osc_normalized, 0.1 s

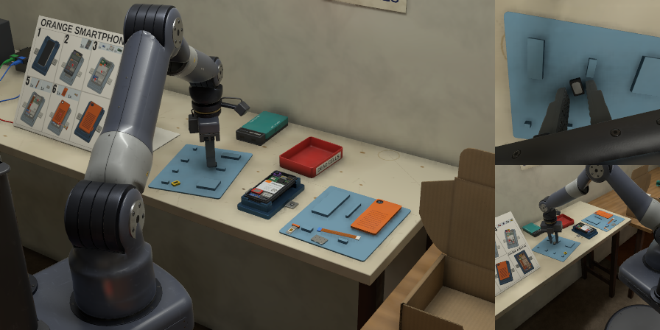R 547 295 25, 0 0 -100, -63 -78 0, 24. Camera -561 -1029 963, 59 64 -49, 72 -69 -4

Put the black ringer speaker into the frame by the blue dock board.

[0.000, 0.000, -0.006, 0.000, 0.000, 0.000, 0.56]
